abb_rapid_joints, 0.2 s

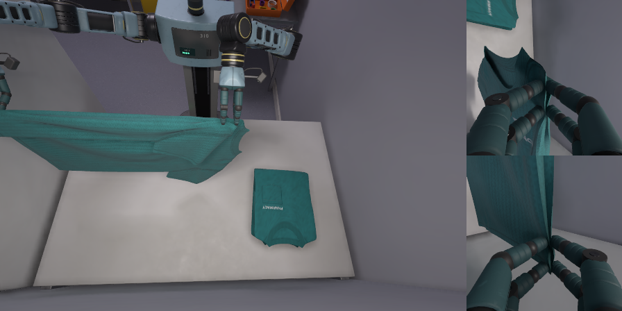R joints -50 127 84 51 94 -80 -3, 620 -483 535, 71 0 -70, 70 0 71, 1, tips 18 -3 130, 19 14 133, -19 15 132, -19 -2 130. L joints 120 25 -78 73 -105 90 46, 621 126 535, 72 0 -70, 70 0 72, 0, tips 19 8 132, 19 -9 132, -19 -7 132, -19 9 133. Torso joints 708. Base. Camera 984 83 1056, -43 9 -90, 2 100 9
T_ROB_R: MoveAbsJ [-49.7,126.5,84.1,51.0,94.0,-80.0,-2.6], vmax, fine, tool0;
T_ROB_R: g_MoveTo 0.7;
T_ROB_R: Set_thumb [18.0,-3.2,129.9];
T_ROB_R: Set_index [18.6,13.7,132.7];
T_ROB_R: Set_middle [-18.6,15.5,131.6];
T_ROB_R: Set_ring [-18.6,-1.8,129.5];
T_ROB_L: MoveAbsJ [119.7,25.5,-78.2,73.1,-105.1,89.9,45.9], vmax, fine, tool0;
T_ROB_L: g_MoveTo 0.1;
T_ROB_L: Set_thumb [18.5,7.7,132.2];
T_ROB_L: Set_index [18.6,-8.6,131.5];
T_ROB_L: Set_middle [-18.6,-6.9,131.6];
T_ROB_L: Set_ring [-18.6,9.3,132.5];
Set_torso [708.4];
Set_base [0.0,0.0,0.0];

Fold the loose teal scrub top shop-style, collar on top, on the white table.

T_ROB_R: MoveAbsJ [-49.8,126.6,84.1,50.7,94.0,-79.7,-3.0], vmax, fine, tool0;
T_ROB_R: g_MoveTo 0.0;
T_ROB_R: Set_thumb [18.2,23.8,111.6];
T_ROB_R: Set_index [18.6,-30.9,99.2];
T_ROB_R: Set_middle [-18.6,-26.2,102.5];
T_ROB_R: Set_ring [-18.6,33.1,99.2];
T_ROB_L: MoveAbsJ [119.6,25.6,-78.2,73.2,-105.4,89.6,46.0], vmax, fine, tool0;
T_ROB_L: g_MoveTo 0.0;
T_ROB_L: Set_thumb [18.4,-23.6,111.1];
T_ROB_L: Set_index [18.6,32.9,98.5];
T_ROB_L: Set_middle [-18.6,33.6,98.5];
T_ROB_L: Set_ring [-18.6,-32.7,98.5];
Set_base [0.1,0.0,0.0];
